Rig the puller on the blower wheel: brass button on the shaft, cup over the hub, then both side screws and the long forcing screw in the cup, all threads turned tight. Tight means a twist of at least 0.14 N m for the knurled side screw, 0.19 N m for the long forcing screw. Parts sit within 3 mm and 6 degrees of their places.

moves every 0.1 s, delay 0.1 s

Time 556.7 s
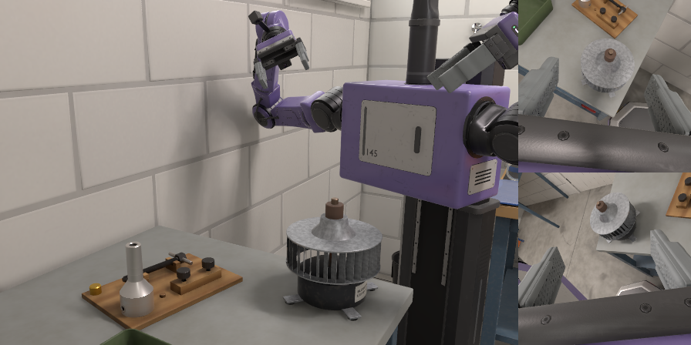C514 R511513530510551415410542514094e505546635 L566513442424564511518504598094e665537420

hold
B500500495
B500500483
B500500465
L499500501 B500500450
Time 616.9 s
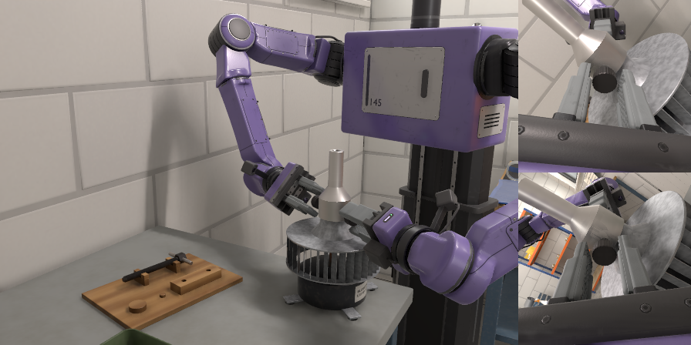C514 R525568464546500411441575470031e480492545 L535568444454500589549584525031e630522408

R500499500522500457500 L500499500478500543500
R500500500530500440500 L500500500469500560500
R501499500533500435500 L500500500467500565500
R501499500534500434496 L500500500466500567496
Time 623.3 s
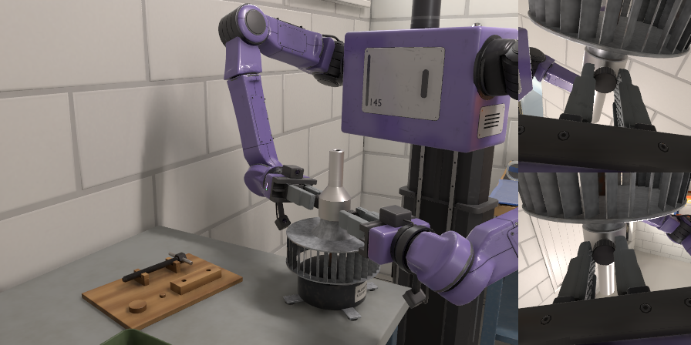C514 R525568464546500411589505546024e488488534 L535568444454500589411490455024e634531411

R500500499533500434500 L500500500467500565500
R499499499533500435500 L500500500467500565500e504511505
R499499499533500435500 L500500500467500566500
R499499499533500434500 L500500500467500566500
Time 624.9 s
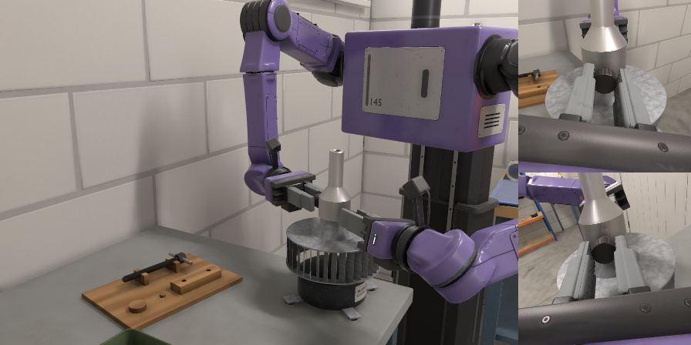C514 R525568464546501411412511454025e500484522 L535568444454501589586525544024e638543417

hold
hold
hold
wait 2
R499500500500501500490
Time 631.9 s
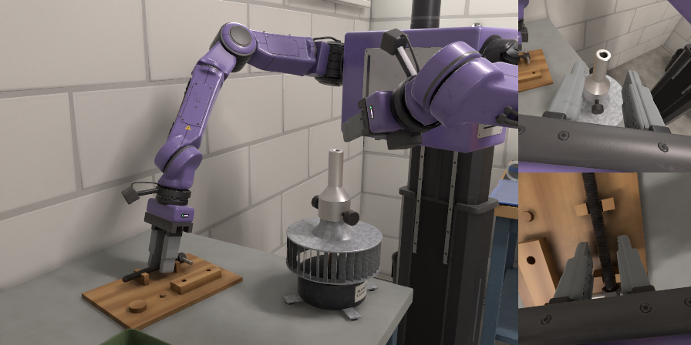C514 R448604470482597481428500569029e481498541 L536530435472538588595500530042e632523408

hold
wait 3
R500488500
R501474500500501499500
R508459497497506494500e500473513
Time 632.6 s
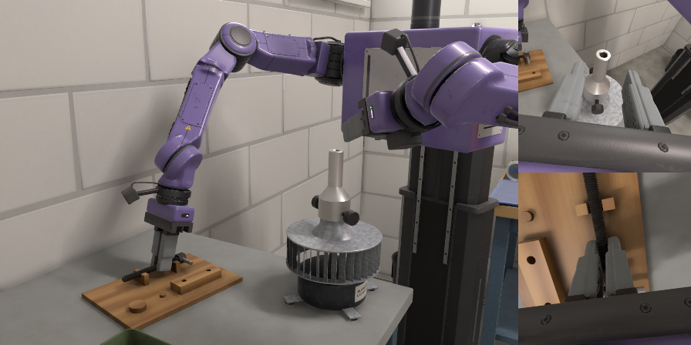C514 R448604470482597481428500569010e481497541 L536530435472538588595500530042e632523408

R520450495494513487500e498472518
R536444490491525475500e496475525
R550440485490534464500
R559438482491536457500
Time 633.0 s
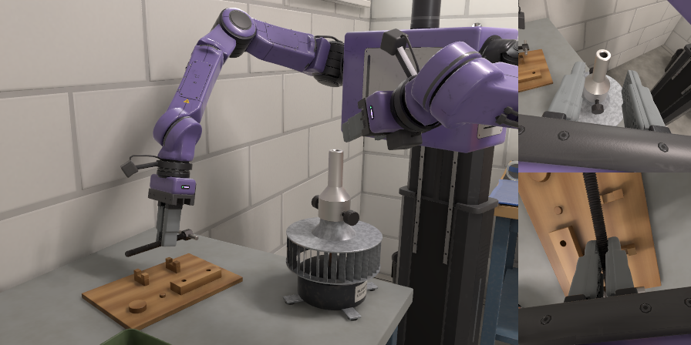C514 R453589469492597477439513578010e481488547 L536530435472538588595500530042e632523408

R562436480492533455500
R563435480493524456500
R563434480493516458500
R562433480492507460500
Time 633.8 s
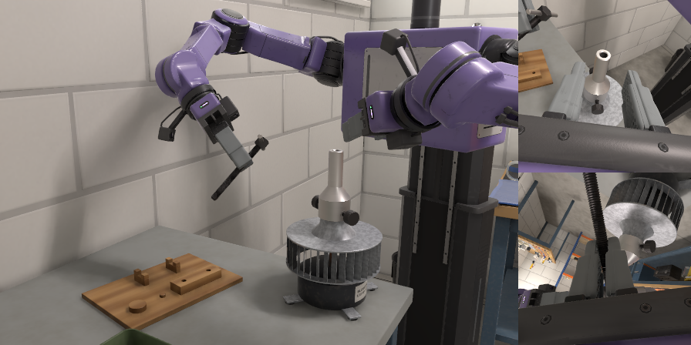C514 R494546456560567457510547587010e477488560 L536530435472538588595500530042e632522408

R547447493514481471500
R543451495518479474500
R541454497520477477500
R543457499522478480500
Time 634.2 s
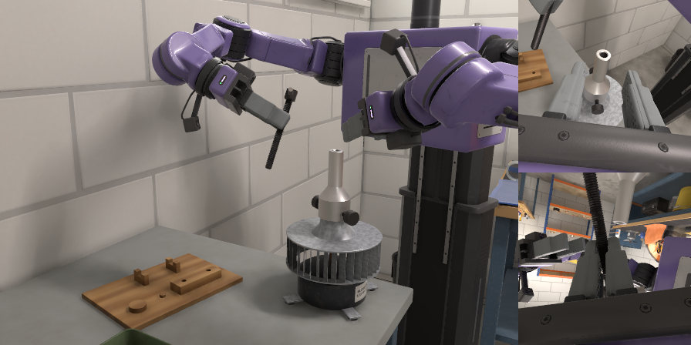C514 R510528454586546480506531595010e480492546 L536530435472538588595500530042e632522408

R545463500522480483500
R544476502519486488500
R538490504514493494500
R524498504508498498500
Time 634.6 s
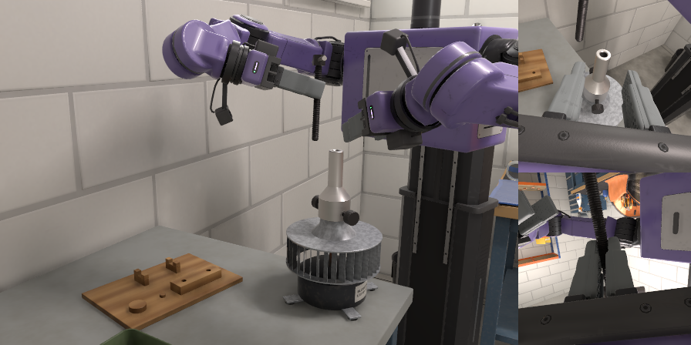C514 R525515453595529510487507599010e490493529 L536530434472538588595500530042e632522408

R511500503
hold
hold
hold
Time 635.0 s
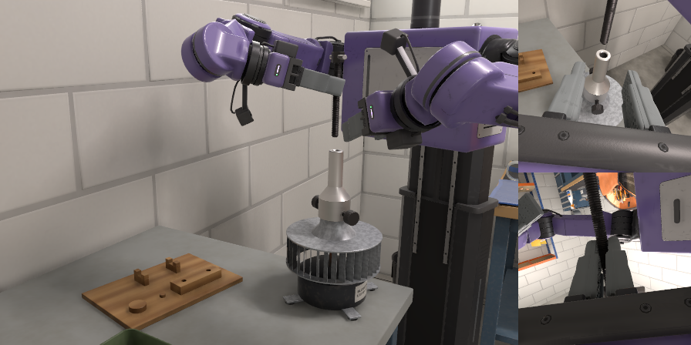C514 R531515454596526514485501599010e490493529 L536530435472538588595500530042e632522408

R502507500501500500500
R503513501
R503516501501500499500
R502513500
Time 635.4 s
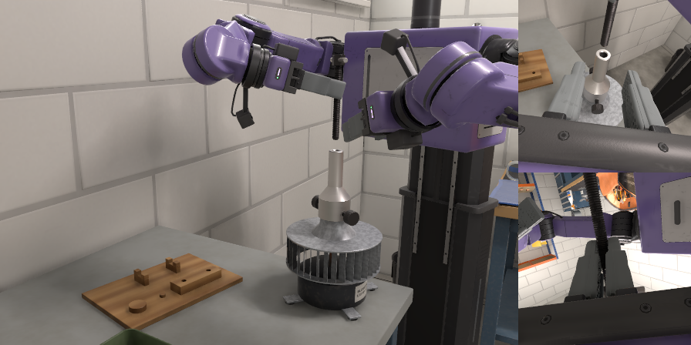C514 R531517454596526514485500599010e490493529 L536530435472538588595500530042e632522408

R501511500
R501511500
R500515501
R500520501
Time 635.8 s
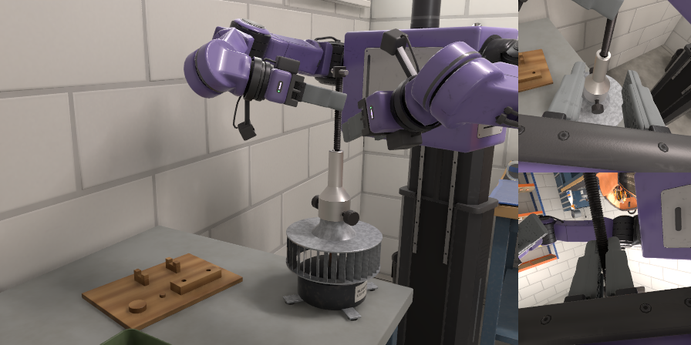C514 R532521454596525514485500599010e490496529 L536530435472538588595500530042e632522408

R500524500
R500525500
R500525500
R501525500
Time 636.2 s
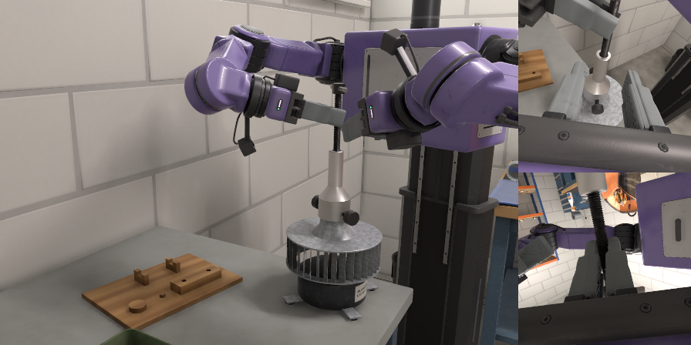C514 R532528454596525514485500599010e489499528 L536530435472538588595500530042e632522408

R501521500
R500516500
R500509500
R500504500
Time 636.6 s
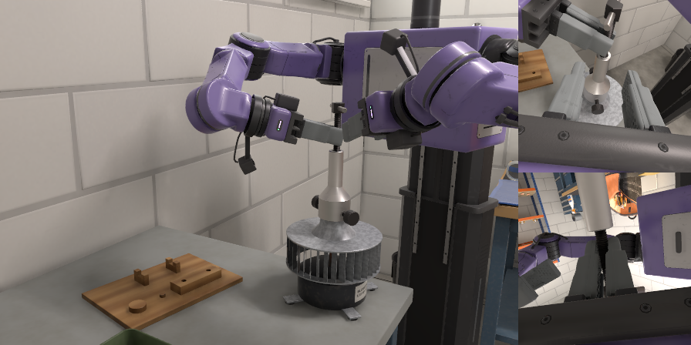C514 R532536454596525514485500599010e490503527 L536530435472538588595500530042e632522408

hold
hold
hold
R500500500500500500540
hold
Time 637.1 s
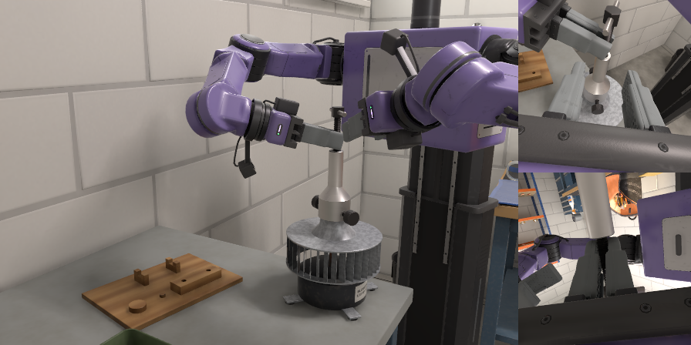C514 R532537454596525514485500599010e490503527 L536530435472538588595500530042e632522408

hold
hold
R502504500500500497500
R504512501501500490500
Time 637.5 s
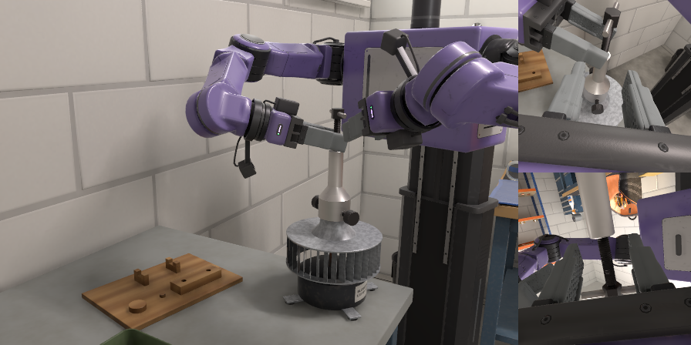C514 R532537454596525514485500599050e490503527 L536530435472538588595500530042e632522408

R506520501502500485500
R506525501503500481500
R505523501503500483500
R504519501502500488500
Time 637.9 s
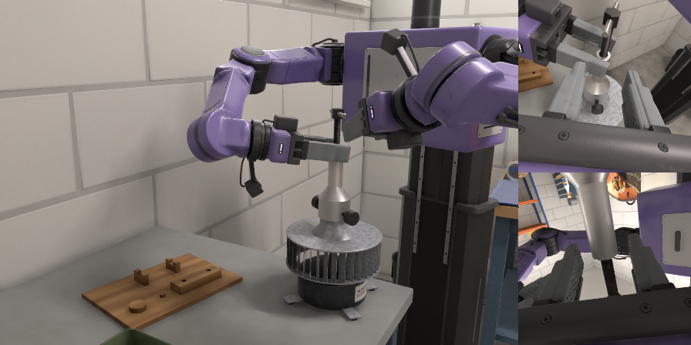C514 R533542454598511515485500599050e491512526 L536530435472538588595500530042e632522408

R503512501501500493500
hold
R501502500500500499460
R499500500500500500460
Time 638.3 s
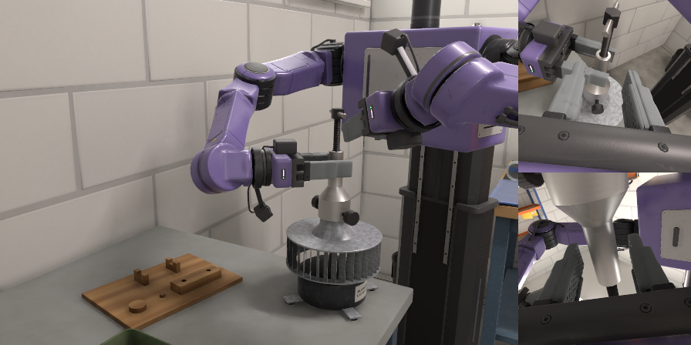C514 R534548454599500515485500599050e494519524 L536530435472538588595500530042e632522408

R499500500500500500460
R500500500500500500490
R500500500500500500490
R500500500500500500490
R500500500500501500500
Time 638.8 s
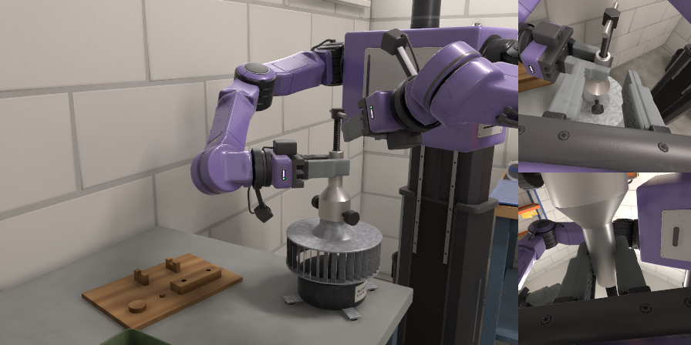C514 R534548454599499515485500599025e494519524 L536530435472538588595500530042e632522408

R500500499500503500500
R500501499500507500500
R500501498500511500500e482501522
R500501497500516500500e476505531 L499497503497497495490
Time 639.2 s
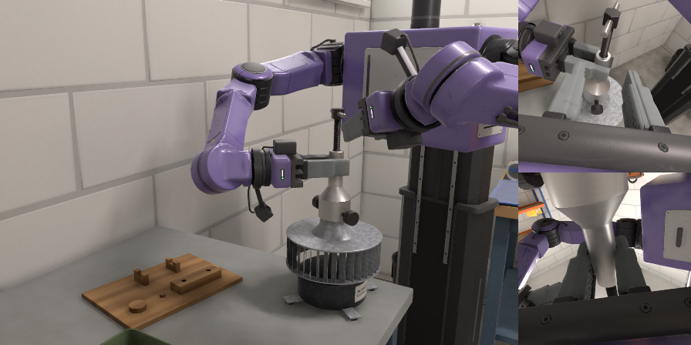C514 R535548454599499510490500599025e492519525 L536530435472538588595500530042e632522408

R499501497500519500500e474510539 L499492508491491488500
R499501496500521501500e475512545 L499487513485484481487
R499500496501522501500e478515545 L499483515481478477500
R499500496501522500500e483517544 L499481516479475476489
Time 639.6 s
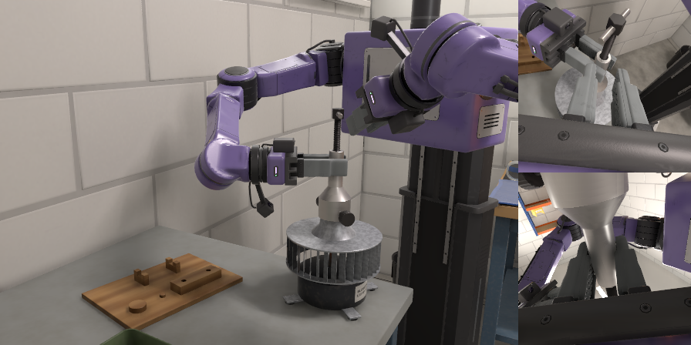C514 R535548453599499489511500599025e484521537 L536527438469552580591490541020e633520408

R498500496500522500500e487519543 L499481516479472477500
R498500496500522500500e491521542 L499480516479471479500
R497500496500522500500e494521540 L499480516480469481500
R498500496500522500500e497521538 L499480514480468484491
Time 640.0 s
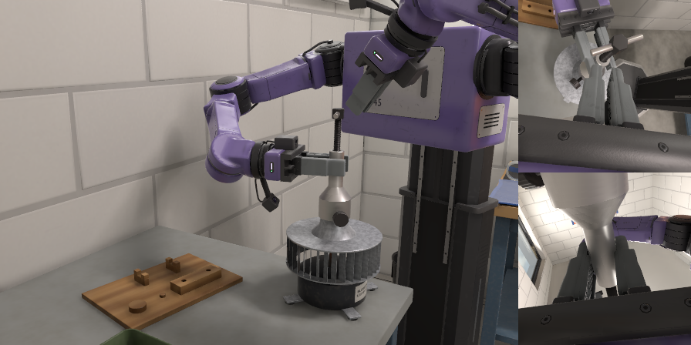C514 R534548452593499464536500593025e479527552 L535521444465578553569483571009e632511407

R497500496500522500500e499520536 L500481513480467486500
R497500497500521500500e502520533 L500489510481468488500
R497500497501520500500e504519530 L500502506484472491500
R497500498500516500500 L500510501488479494500
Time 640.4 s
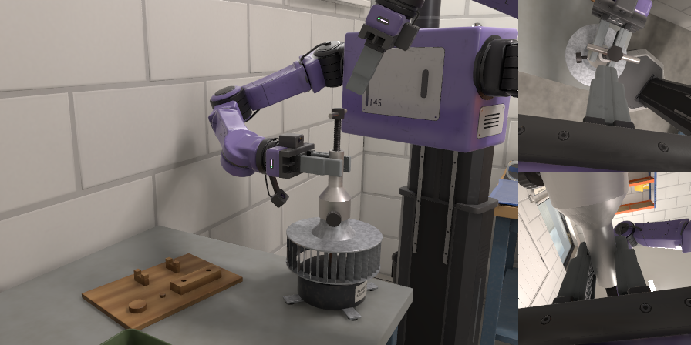C514 R534548451581499442558500581025e478534564 L535515448466592520535493593000e625502407

R498500498500512500500e505513517
R499500499500507500500 L501504499497495499500
hold
hold
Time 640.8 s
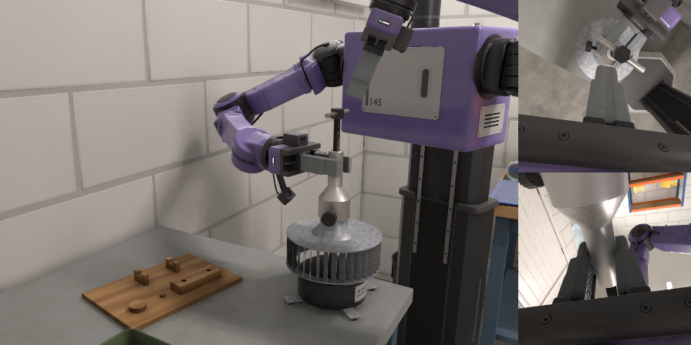C514 R533548451573499431569500573025e480539571 L535518448467594507522500598000e622498407

R500500499500501500500
hold
hold
hold
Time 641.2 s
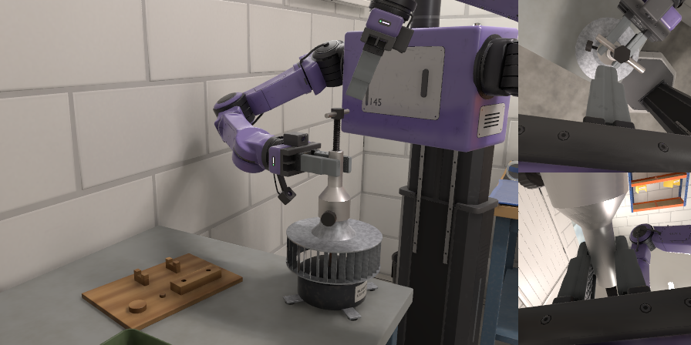C514 R533548451572499431569500572025e480539571 L535518448467594507521500598000e622498407

L500507500
L501514501
L501519502
L501520501e505513498
L501520501
